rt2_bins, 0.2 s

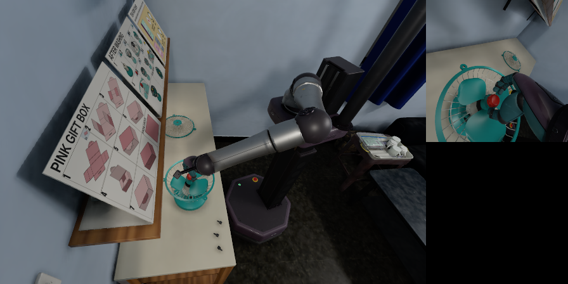R 579 41 184, 1 0 -100, 10 -99 0, 40, tips 15 20 124, 24 74 125, 7 74 125, -10 40 66, -21 39 60. Base. Camera 730 540 957, -30 -62 -73, -93 37 8

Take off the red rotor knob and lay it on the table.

0 128 129 128 128 128 124 149 128 128 128 128 128 128 128 128 128 128 128 128 128 128 128 128 128 128
